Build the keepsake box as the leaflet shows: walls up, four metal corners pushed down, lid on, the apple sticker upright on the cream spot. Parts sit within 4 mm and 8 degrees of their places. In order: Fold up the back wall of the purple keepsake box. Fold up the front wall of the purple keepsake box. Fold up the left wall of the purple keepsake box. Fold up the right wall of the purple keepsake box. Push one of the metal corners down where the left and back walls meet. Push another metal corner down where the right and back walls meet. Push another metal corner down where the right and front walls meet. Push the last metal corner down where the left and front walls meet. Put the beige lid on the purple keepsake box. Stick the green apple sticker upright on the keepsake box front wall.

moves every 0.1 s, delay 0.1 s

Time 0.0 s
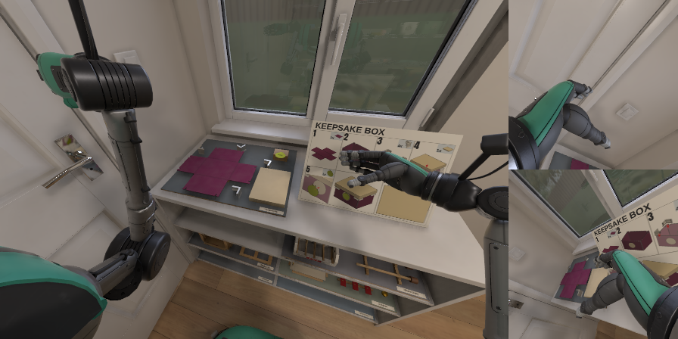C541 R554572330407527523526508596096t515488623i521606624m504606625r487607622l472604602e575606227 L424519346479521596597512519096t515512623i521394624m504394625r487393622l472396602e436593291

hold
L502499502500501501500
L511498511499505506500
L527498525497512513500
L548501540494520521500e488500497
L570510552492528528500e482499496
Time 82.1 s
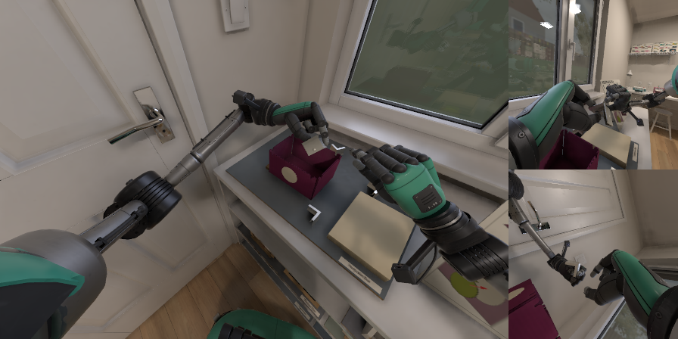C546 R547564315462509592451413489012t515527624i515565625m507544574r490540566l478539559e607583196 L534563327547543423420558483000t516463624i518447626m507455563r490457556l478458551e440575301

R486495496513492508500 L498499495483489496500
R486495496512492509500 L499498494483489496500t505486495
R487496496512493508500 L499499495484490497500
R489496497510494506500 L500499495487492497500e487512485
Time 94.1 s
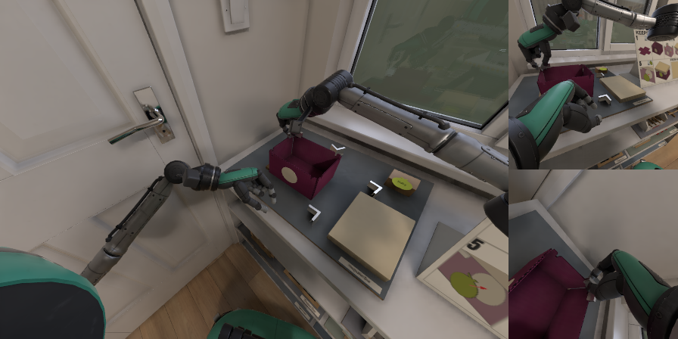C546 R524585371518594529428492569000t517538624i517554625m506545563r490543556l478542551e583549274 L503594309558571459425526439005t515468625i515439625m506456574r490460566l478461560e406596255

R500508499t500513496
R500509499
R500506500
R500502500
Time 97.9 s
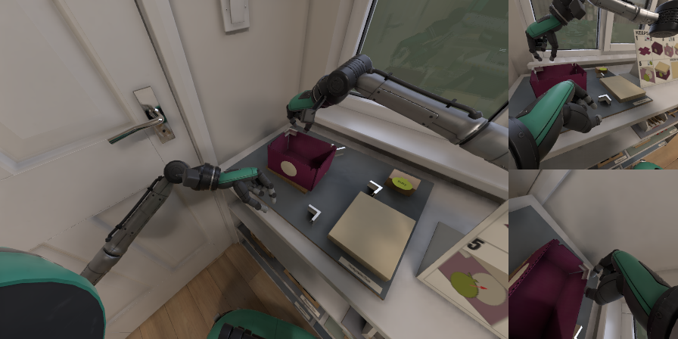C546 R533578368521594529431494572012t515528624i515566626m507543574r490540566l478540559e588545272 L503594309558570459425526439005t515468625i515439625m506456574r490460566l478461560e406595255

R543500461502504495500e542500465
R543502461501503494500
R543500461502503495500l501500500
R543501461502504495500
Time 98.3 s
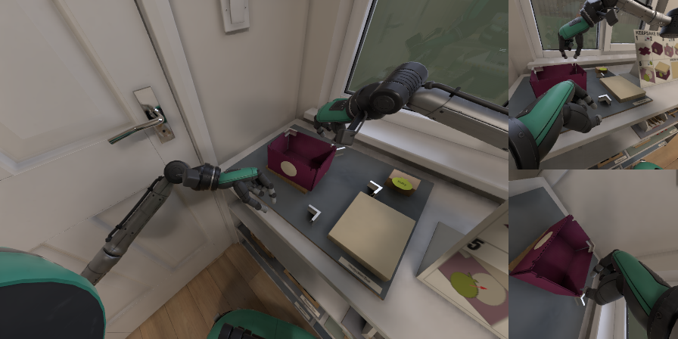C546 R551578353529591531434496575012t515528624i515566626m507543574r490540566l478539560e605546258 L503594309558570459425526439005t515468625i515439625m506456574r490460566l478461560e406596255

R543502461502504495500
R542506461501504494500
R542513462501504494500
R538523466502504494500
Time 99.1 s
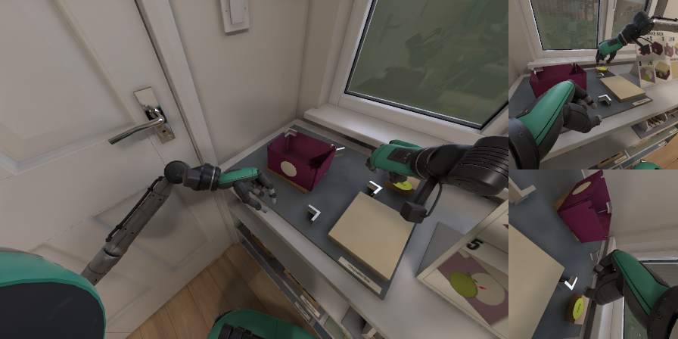C546 R580593327544583533442499581012t515528624i515566626m507543574r490540566l479539559e622547225 L503594309558571459425526439005t515468625i515439625m506456574r490460566l478461560e406596255

R504515496
hold
hold
R500500500
R500502501
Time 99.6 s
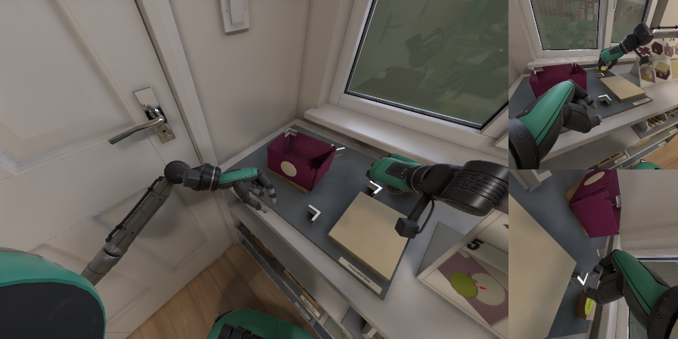C546 R582599326546582533442499582012t515528624i515566626m507543574r490540566l479539559e623549222 L503594309558571459425526439005t515468625i515439625m506456574r490460566l478461560e406596255

R500511501499500500500
R499520500
R499524500
R500520500
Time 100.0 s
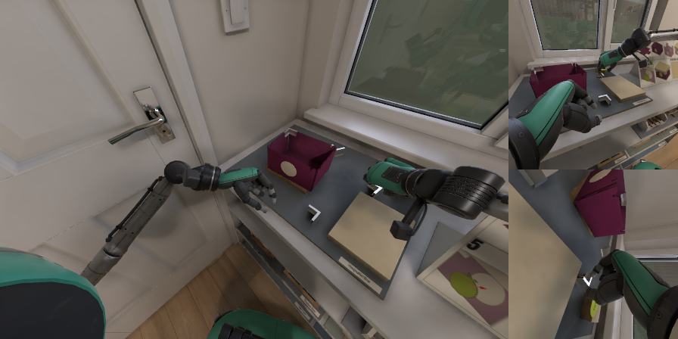C546 R581604326546583532442500582012t515528624i515566626m507543574r490540566l479539559e622550223 L503594309558571459425526439005t515468625i515439625m506456574r490460566l478461560e406596255

R500511500
hold
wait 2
Rt499504500i500494500
hold
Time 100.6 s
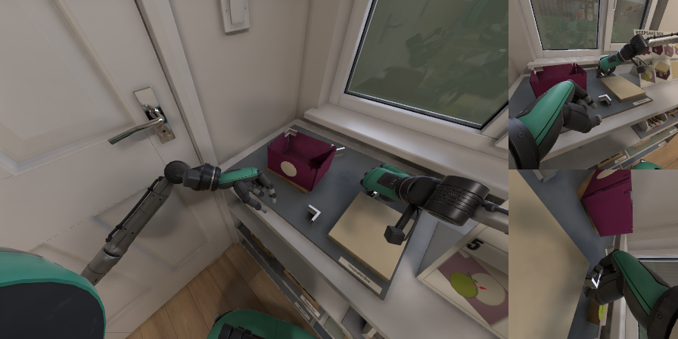C546 R581608326546583532442500582012t515528624i515566626m507543574r490540566l479539559e622552223 L503594309558571459425526439005t515468625i515439625m506456574r490460566l478461560e406596255

Rt500504500i501494500
Rt500504500i501493500
Rt500504500i501494500
Rt500504500i500493499
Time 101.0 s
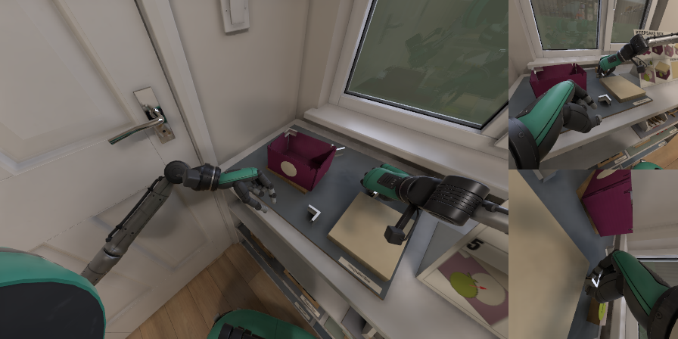C546 R581608326546583532442500582003t515533624i516559626m507543574r490540566l479539559e622552223 L503594309558571459425526439005t515468625i515439625m506456574r490460566l478461560e406596255

Rt500504500i500494499
Rt501500500i500498500
Rt501505498i501494498m500500499r500500499l500500499
Rt501511496i502488495m500500497r500500497l500500497
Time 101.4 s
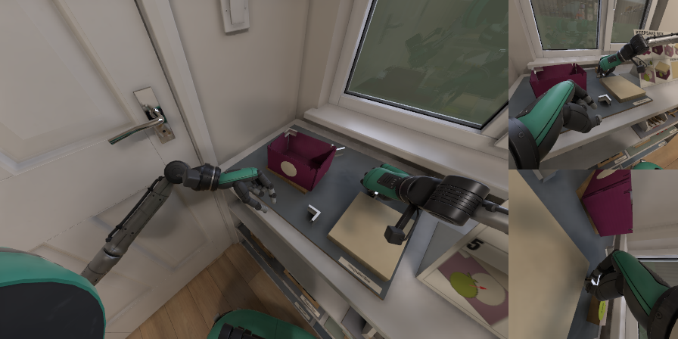C546 R581608326546583532442500582000t515535625i516554626m507543574r490540566l479539559e622552223 L503594309558571459425526439005t515468625i515439625m506456574r490460566l478461560e406596255

Rt501515495i502486494
Rm500500497r500500497l501500497
R500492500i502487495m500500497r500500497l501501498
R500478499m500500497r500500497l501501498
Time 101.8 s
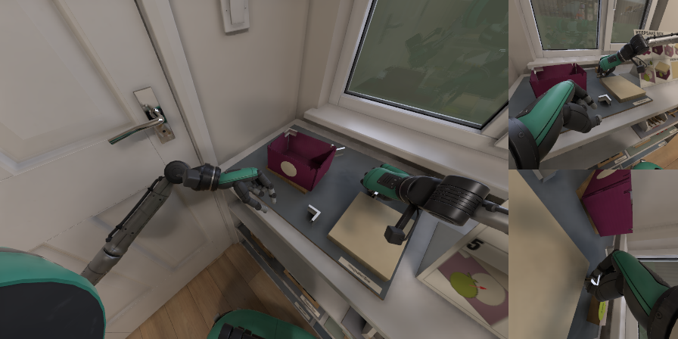C546 R581608326546583532442500582000t515536624i516552625m507543571r490540563l479539556e622552223 L503594309558571459425526439005t515468625i515439625m506456574r490460566l478461560e406596255

R498463502500499500500m500500497r500500497l500500498
R493456505500498500500
R485458513500496500500m500500497r500501497l500500498e498488517
R475467522500494500500e494492529
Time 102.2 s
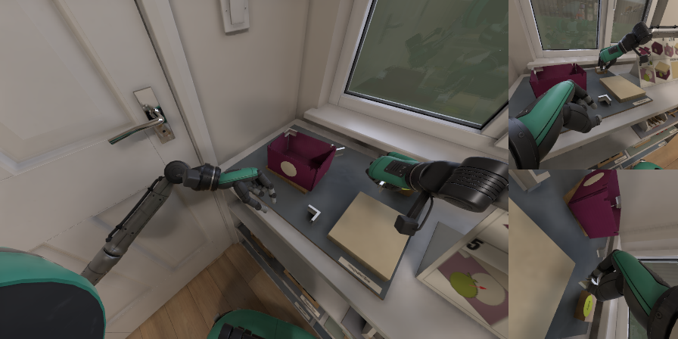C546 R581596327546583533442500581000t514537624i516553626m507543567r490540559l479540554e622549223 L503594309558571459425526439005t515468625i515439625m506456574r490460566l478461560e406596255

R469475529499492500500m500500497l500501498
R466479531499491500500m500501498r499501499
R465479531500491500500
R465479531501491500500
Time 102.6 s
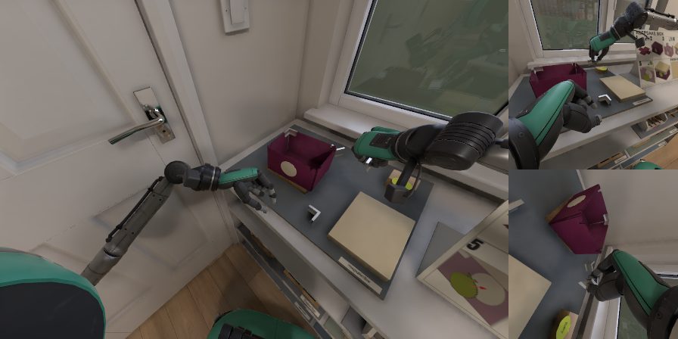C546 R569585337543583536434501575000t514537624i516553626m507544564r490541557l479540552e619547237 L503594309558571459425526439005t515468625i515439625m506456574r490460566l478461560e406596255

R468483528501492500500t503513496m500501499r500501499l500501499
R474490524501493501500
R482496516500495501500
hold
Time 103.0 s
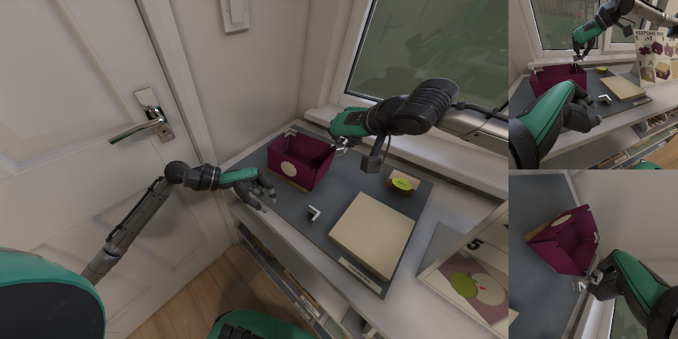C546 R556579349538583541426501567000t515537624i516553626m507545563r490542556l478541551e612546250 L503594309558571459425526439005t515468625i515439625m506456574r490460566l478461560e406596255

R498499501
R500500499501500500500
hold
R500500500
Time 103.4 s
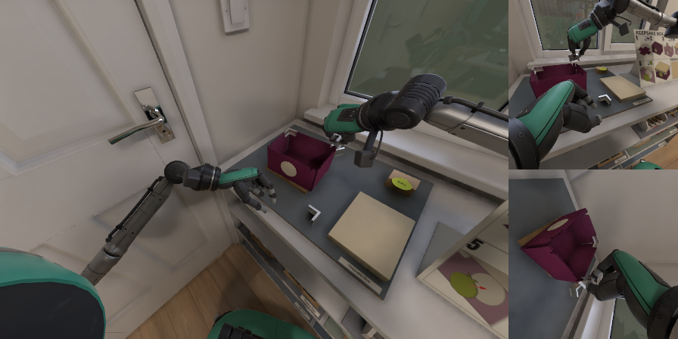C546 R554578351537583542425500566000t515537624i516553626m507545563r490542556l478542551e610546252 L503594309558571459425526439005t515468625i515439625m506456574r490460566l478461560e406596255

hold
R501502500503502504500
R501504500506504507500
R502505500507505509500
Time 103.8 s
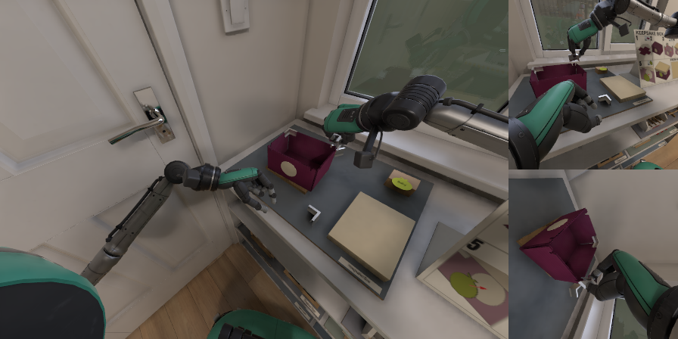C546 R554579351536583543425498566000t515537624i516553626m507545563r490542556l478542551e610547252 L503594309558571459425526439005t515468625i515439625m506456574r490460566l478461560e406596255

R501504500506504507500e505505491
R501507500503502504500
R499509500
R498509500
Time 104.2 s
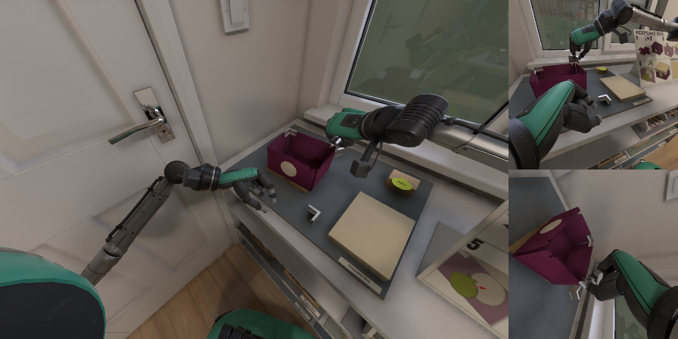C546 R554581351530583547429486569000t515537624i516553626m507545563r490542556l478542551e612549248 L503594309558571459425526439005t515468625i515439625m506456574r490460566l478461560e406596255

R497508500
R498507499
R499507499
R500507499
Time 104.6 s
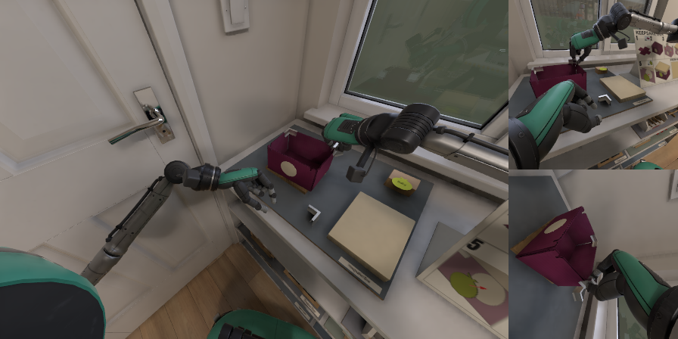C546 R553584351530583547429486569000t515537624i516553626m507545563r490542556l478542551e612551248 L503594309558571459425526439005t515468625i515439625m506456574r490460566l478461560e406596255

R500507500
R500505500
R500503500
hold
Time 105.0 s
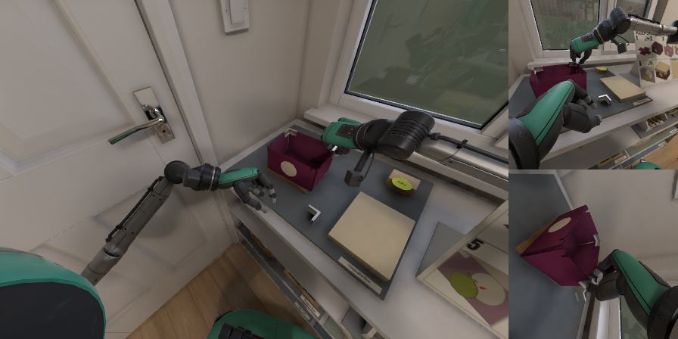C546 R553587351530583547429486569000t515537624i516553626m507545563r490542556l478542551e612552248 L503594309558571459425526439005t515468625i515439625m506456574r490460566l478461560e406596255

R500500500
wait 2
R498499498500502500500
R496499497500503500500
R494500496500504500500
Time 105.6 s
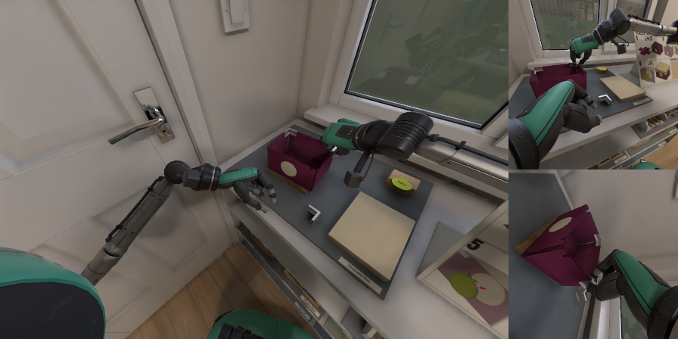C546 R553588351531583547430486570000t515537624i516553626m507545563r490542556l478542551e612553248 L503594309558571459425526439005t515468625i515439625m506456574r490460566l478461560e406596255

R494500496500504500500
R495500495500504500500
R496500496500504500500
R497502497
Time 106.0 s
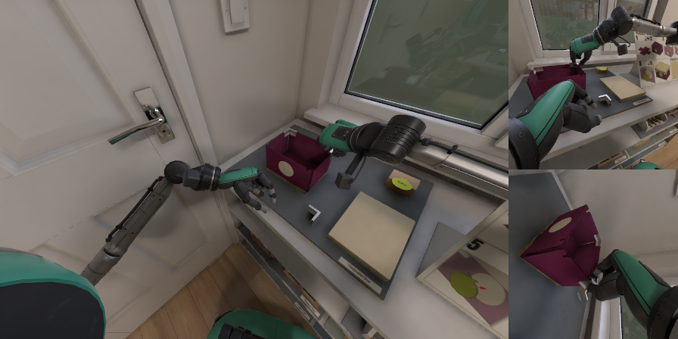C546 R551588349533583546434486574000t515537624i516553626m507545563r490542556l478542551e611554249 L503594309558571459425526439005t515468625i515439625m506456574r490460566l478461560e406596255

R498504499
R500505500
R500504500
hold
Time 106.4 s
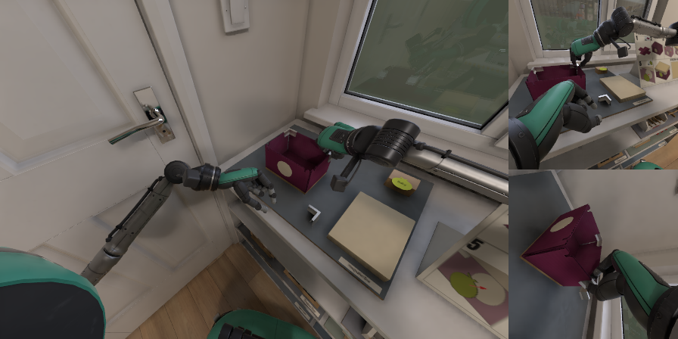C546 R550589349534583545435486575000t515537624i516553626m507545563r490542556l478542551e610555249 L503594309558571459425526439005t515468625i515439625m506456574r490460566l478461560e406596255

R500503500
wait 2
Rt501506498i501493497
Rt500499500i500499500
Ri500501500
R501503500t500499500i500501500
Rt501498500i500502500
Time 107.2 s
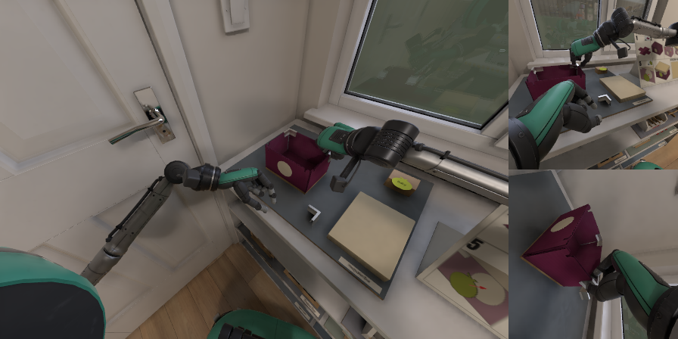C546 R550589349534583545435486575000t514535624i516554626m507545563r490542556l478542551e610555249 L503594309558571459425526439005t515468625i515439625m506456574r490460566l478461560e406596255

Rt501498500i500502500
Rt501491500i499511499m500498503r500500503l500499503
Ri498511499m500499503r500499504
Rt500495500i499508499m500499507r500497505l501498506
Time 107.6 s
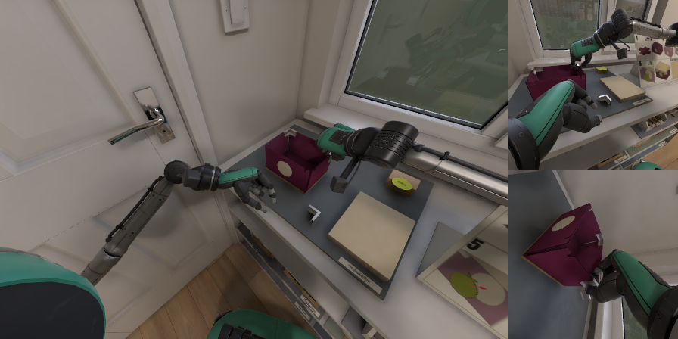C546 R551590349534583545435486575005t515532624i516558626m507545563r490542557l478541551e610555249 L503594309558571459425526439005t515468625i515439625m506456574r490460566l478461560e406596255

Rt500500501i500502500r500499505l500499504
R498492496498500502500t500501500r500500504l500500503
R496480491494499505500t500501500m499500502r500501503l500500502
R493474483490498509500m499500502r500500502
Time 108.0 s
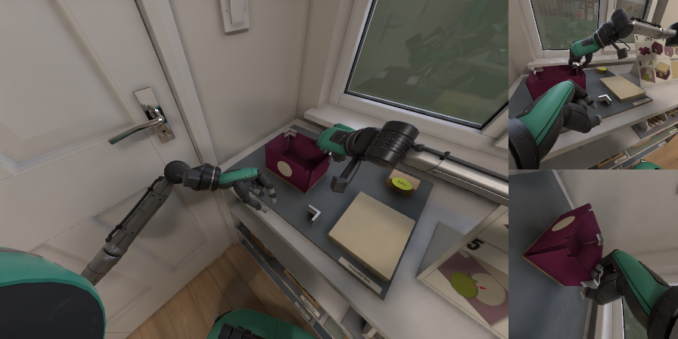C546 R550589348533584544435486575013t515527625i515566625m507544570r490540563l478540557e610555249 L503594309558571459425526439005t515468625i515439625m506456574r490460566l478461560e406596255

R490479475487497512500m500500502r500500502l501500501
R488489469485497513500m500500502l501500501
R487495467484497513500m500500502r500500501e507493491
R487499467484498513500m500500502
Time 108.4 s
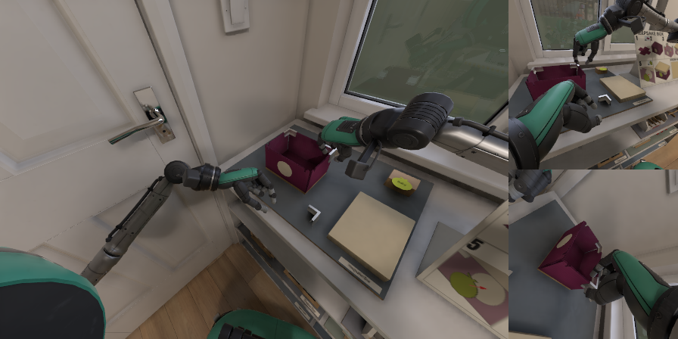C546 R546582339519593531435489575012t515528624i515566625m506543572r490541566l479540559e613551247 L503594309558571459425526439005t515468625i515439625m506456574r490460566l478461560e406596255

R487501467484498514500
R487503467484497514500l500500501
R487504468484497514500
R488507470484497514500
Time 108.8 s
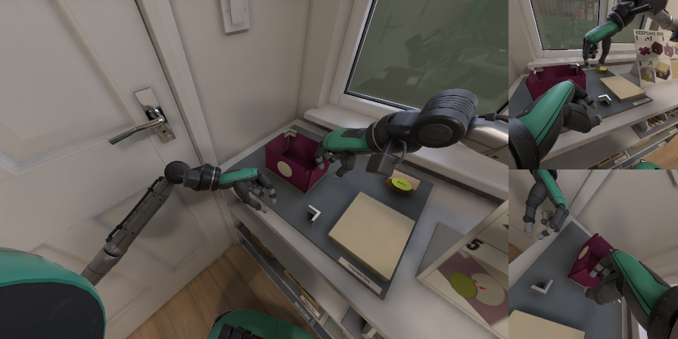C546 R541582325501599510434493575012t515528624i515566625m506543574r490540566l479539559e615550243 L503595309558571459425526439005t515468625i515439625m506456574r490460566l478461560e406596255

R489511472483497514500
R491517476484497513500
R493524481484497513500
R495530487485498512500
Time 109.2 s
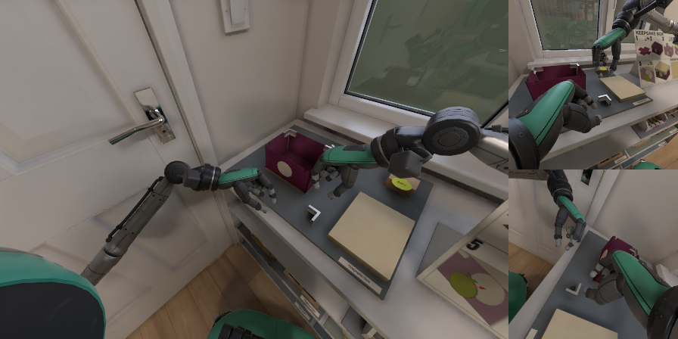C546 R535587313482598488432497573012t515528624i515566625m506543574r490540566l479539560e616553239 L503595309558571459425526439005t515468625i515439625m506456574r490460566l478461560e406596255

R497532491487498511500e497514497
R498526495492499508500
R499513498
R499503499499500501500
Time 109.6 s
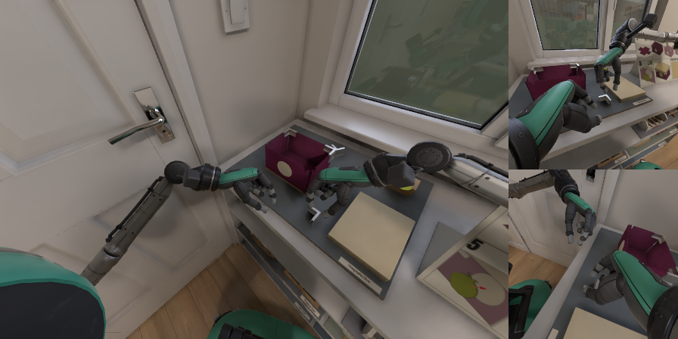C546 R533598308469590471430499572012t515528624i515566625m506543574r490540566l479539560e615559237 L503594309558571459425526439005t515468625i515439625m506456574r490460566l478461560e406596255

hold
hold
R501511500499500500500
R502522500
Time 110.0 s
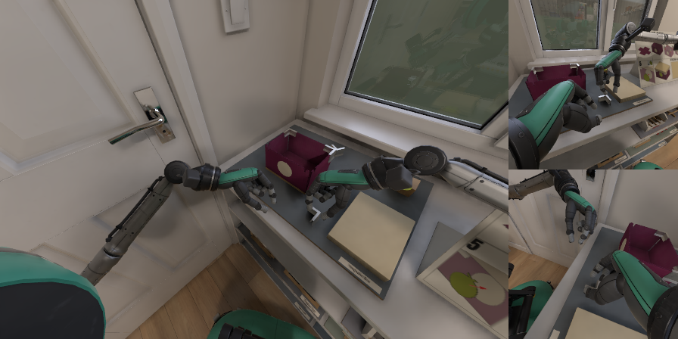C546 R533599308468590470430499572012t515528624i515566625m506543574r490540566l479539560e615559237 L503594309558571459425526439005t515468625i515439625m506456574r490460566l478461560e406596255

R501526500
R501520501
R500511500500500500500
hold
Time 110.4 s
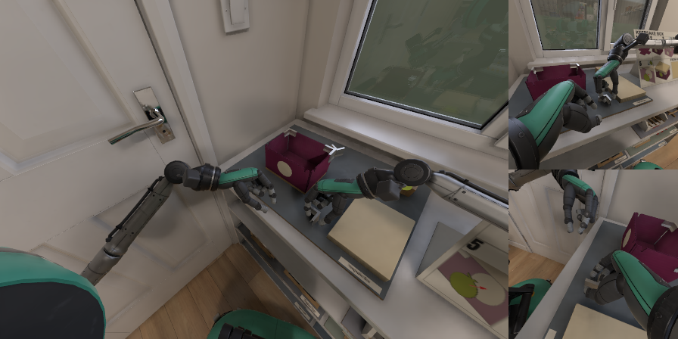C546 R534608308468590469430500571012t515528624i515566625m506543574r490540566l479539560e614563237 L503594309558571459425526439005t515468625i515439625m506456574r490460566l478461560e406596255

hold
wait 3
Rt500505500i500496500
hold
Rt500505500i500496500
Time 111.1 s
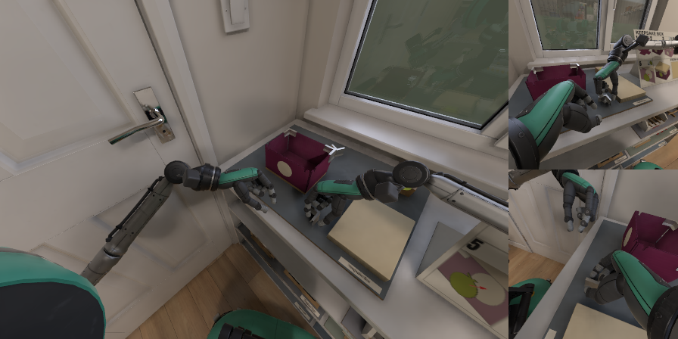C546 R534609308468589469430500572009t515530624i516564625m506543574r490540566l479539560e614563237 L503594309558571459425526439005t515468625i515439625m506456574r490460566l478461560e406596255

Rt500504500i500496500
Rt500504500i500496500
Rt500504500i500495500
Rt500504500i501495500
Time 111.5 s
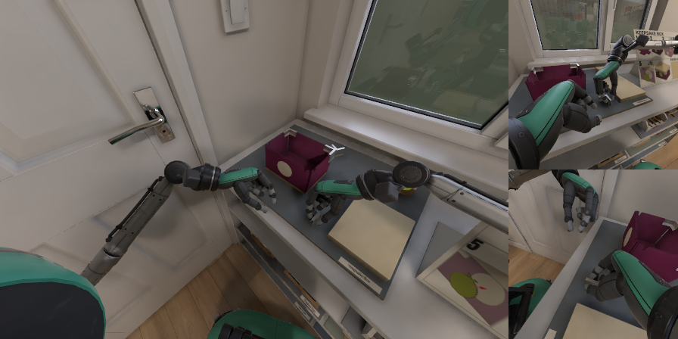C546 R534609308468589469430500572001t515535624i516559625m506543574r490540566l479539560e614563237 L503594309558571459425526439005t515468625i515439625m506456574r490460566l478461560e406596255

Rt500504500i501495500
Rt500505500i501495500
Rt500505498i500495498l500500499
R500500500t501510496i502490496m500500497r500500497l500500497
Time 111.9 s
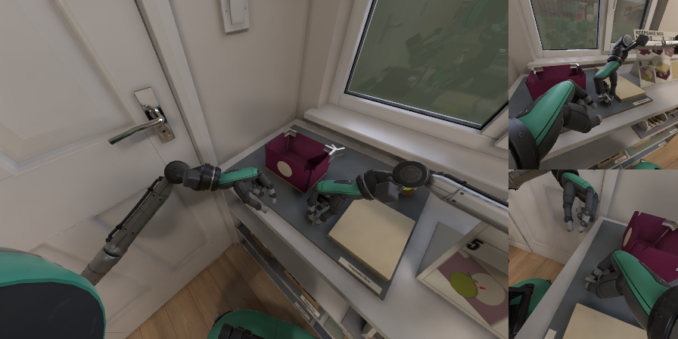C546 R534608308468589469430500572000t515538625i516556626m506543574r490540566l479539560e614563237 L503594309558571459425526439005t515468625i515439625m506456574r490460566l478461560e406596255

Rt501514494i502486494
R500493500500503500500m500500497r500500497l501500497
R500480500500509500500m500500497r500500497l501501498
R500471501500514500500m500500497r500500497l501501498
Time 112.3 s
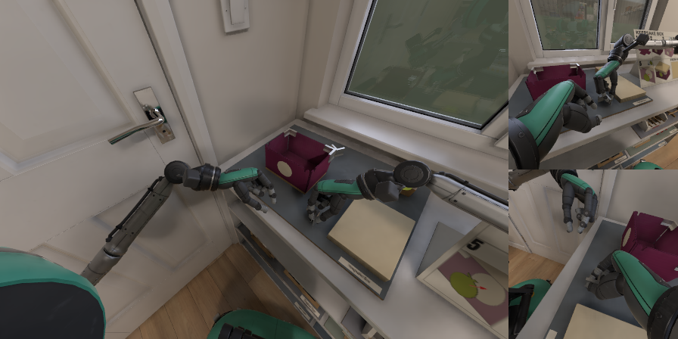C546 R534607308467589470432500573000t515539624i516555625m506543571r490540563l479540556e614563236 L503594309558571459425526439005t515468625i515439625m506456574r490460566l478461560e406596255

R500472502500518500500t502513495m500500497r500500497l500500498
R500477503500519500500m500500497r500500497l500500498
R500482505499520500500
R499485507499520500500m500500497r500501497l500501498e505490497
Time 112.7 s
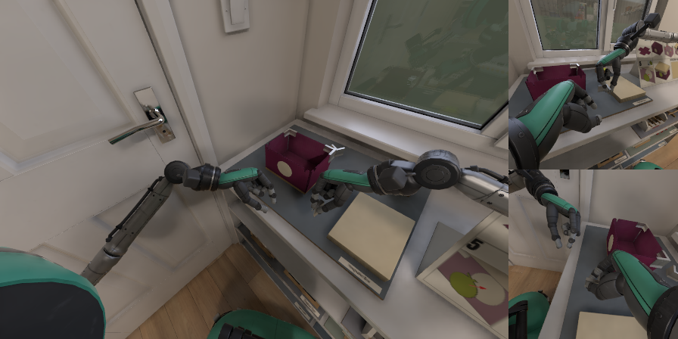C546 R533596309461589479452500588000t515539624i516555625m507544567r490540559l479540554e617558233 L503594309558571459425526439005t515468625i515439625m506456574r490460566l478461560e406596255

R499487508499520500500
R499488509500519499500
R498489509500519499500m500501498r499501499l500501499
R497489510500520499500
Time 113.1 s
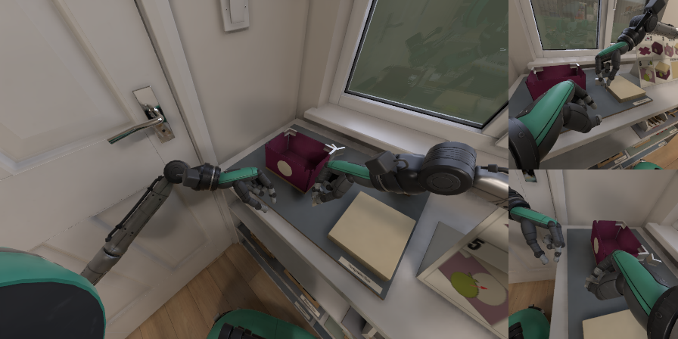C546 R533591313457589490477500597000t515539624i516555625m507544565r490541557l478541552e619555232 L503594309558571459425526439005t515468625i515439625m506456574r490460566l478461560e405596255

R497489511499520500500
R498490512500520500500i503486495r500502499
R498490511500520500500
R498491511500520499500
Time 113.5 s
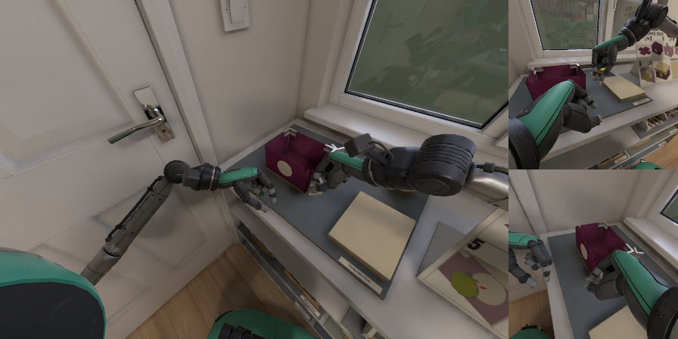C546 R532587318455589502504500600000t515539624i517555626m507545563r490543556l478542551e617555236 L503594309558571459425526439005t515468625i515439625m506456574r490460566l478461560e406596255

R497490512499520499500
R496490513500520500500
R497490513500520500500t503513496
R497491512500519499500
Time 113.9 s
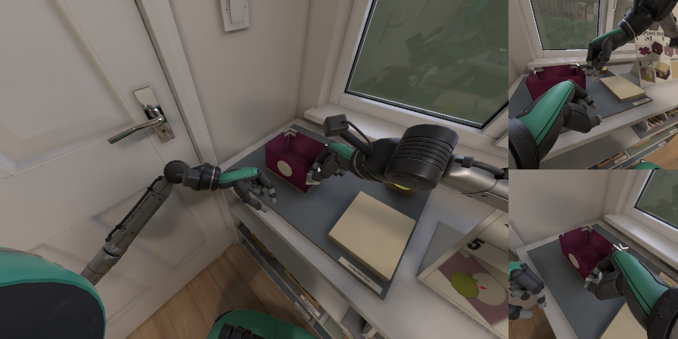C546 R531583323457589514532501595000t515539624i518555626m507545563r490543556l478542551e613556243 L503594309558571459425526439005t515468625i515439625m506456574r490460566l478461560e406596255

R497491512500519499500e484497525
R496492512500520499500
R497492512500520499500
R497494511499518499500
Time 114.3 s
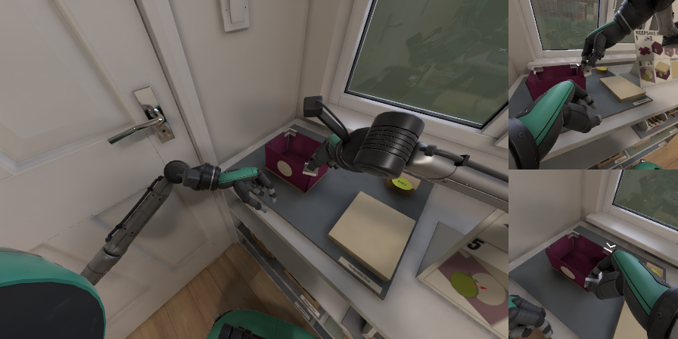C546 R530579329463589525556501583000t515539624i518555626m507545563r490543556l478542551e607556252 L503594309558571459425526439005t515468625i515439625m506456574r490460566l478461560e405596255

R497497509499516500500
R498500506500512500500t504513496i501485494
hold
hold
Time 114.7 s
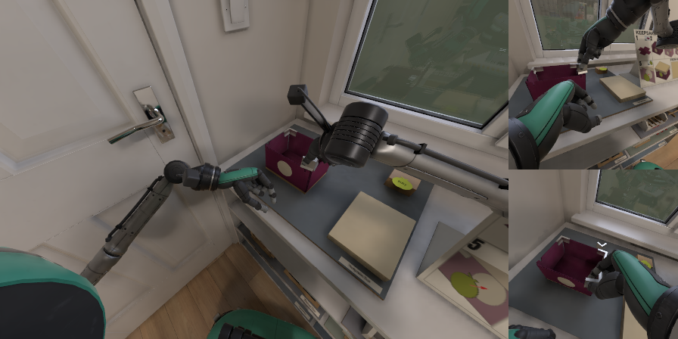C546 R529578332468589531572501570000t516539624i518555626m507545563r490543556l478542551e600557260 L503594309558571459425526439005t515468625i515439625m506456574r490460566l478461560e406596255

hold
R499500500500504499500
R499501501500508499500
R498501501500512499500
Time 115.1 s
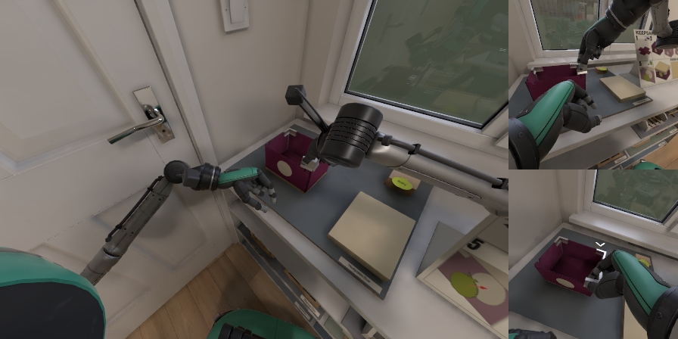C546 R529578332470590532574501567000t516539624i518555626m507545563r490543556l478542551e599557261 L503594309558571459425526439005t515468625i515439625m506456574r490460566l478461560e405596255

R499501501499514499500
R498501501499514499500
R499502501500513499500
R499502501500511499500e488498508
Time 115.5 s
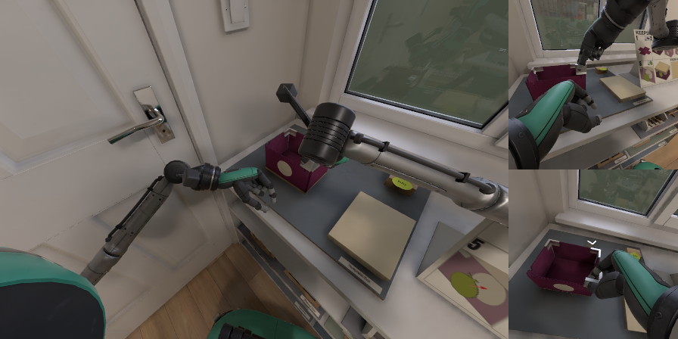C546 R529579333477590537585500553000t516539624i518555626m507545563r490543556l478542551e593557265 L503594309558571459425526439005t515468625i515439625m506456574r490460566l478461560e406596255

R499501500500508499500
hold
hold
Rt504513495i501486494
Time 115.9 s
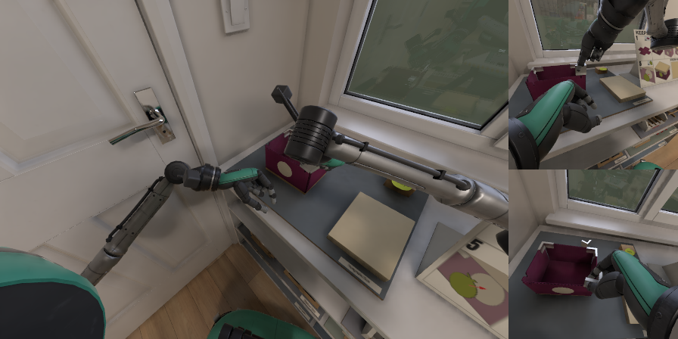C546 R529580333481590539590499544000t516539624i518555626m507545563r490543556l478542551e590557268 L503595309558571459425526439005t515468625i515439625m506456574r490460566l478461560e406596255

hold
hold
R500501499500495500500
R501502499501491499500
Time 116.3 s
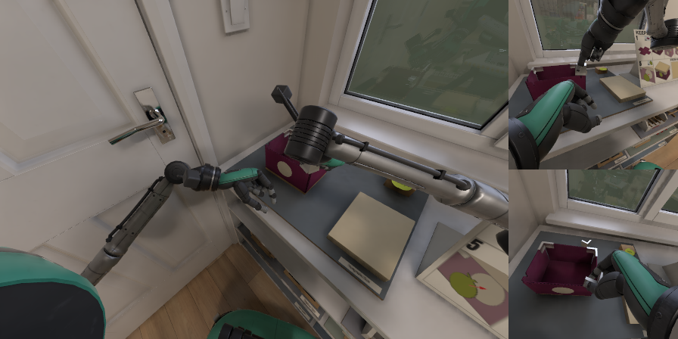C546 R529580333481590539589499545000t517538624i517554625m507545563r490543556l478542551e590557268 L503595309558571459425526439005t515468625i515439625m506456574r490460566l478461560e406596255

R502503498501490498500
R501502498501491498500
R500502498500493499500
hold
